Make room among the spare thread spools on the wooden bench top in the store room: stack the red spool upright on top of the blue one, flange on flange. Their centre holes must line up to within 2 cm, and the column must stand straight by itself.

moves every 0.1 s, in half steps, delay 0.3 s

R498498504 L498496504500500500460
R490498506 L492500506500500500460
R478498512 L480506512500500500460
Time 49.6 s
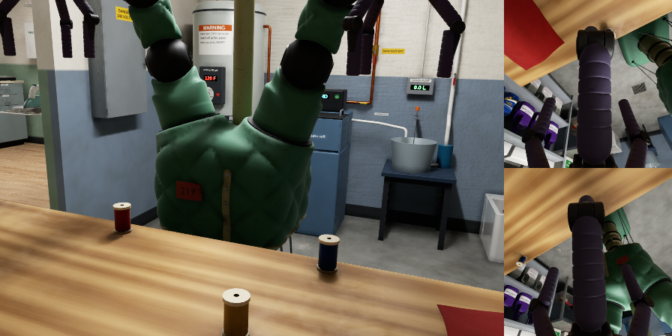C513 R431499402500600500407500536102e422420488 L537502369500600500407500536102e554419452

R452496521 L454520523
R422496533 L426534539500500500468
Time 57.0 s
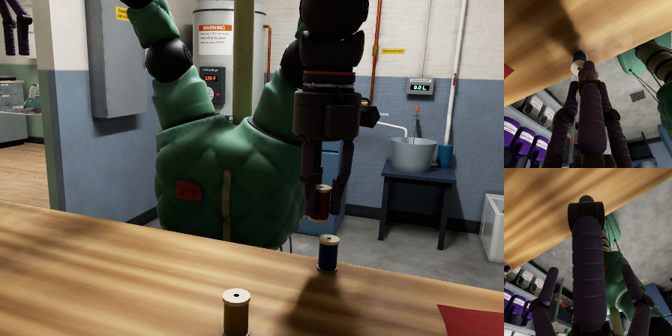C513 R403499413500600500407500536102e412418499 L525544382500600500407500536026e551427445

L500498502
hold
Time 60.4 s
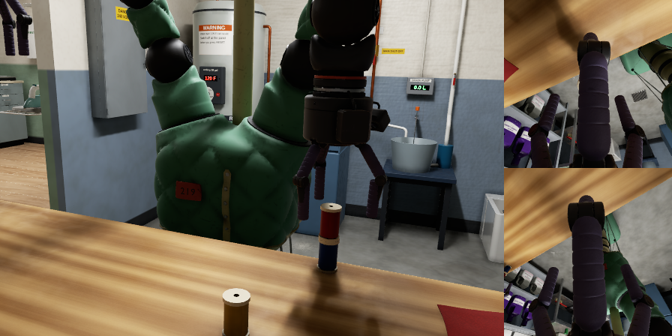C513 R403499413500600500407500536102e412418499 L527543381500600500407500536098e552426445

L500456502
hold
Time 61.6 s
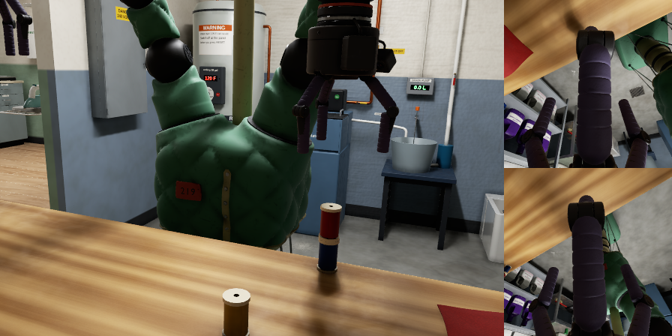C513 R403499413500600500407500536102e412418499 L527525381500600500407500536102e552420453

hold
hold
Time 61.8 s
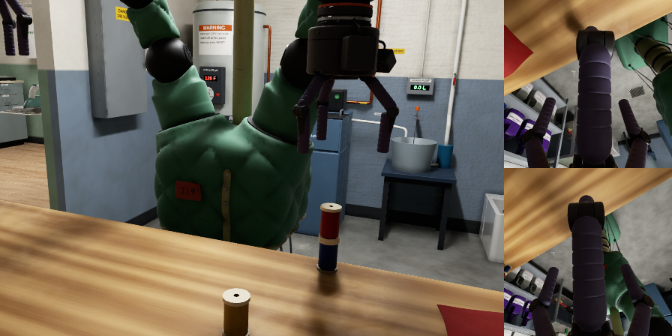C513 R403499413500600500407500536102e412418499 L527525381500600500407500536102e552420453

done
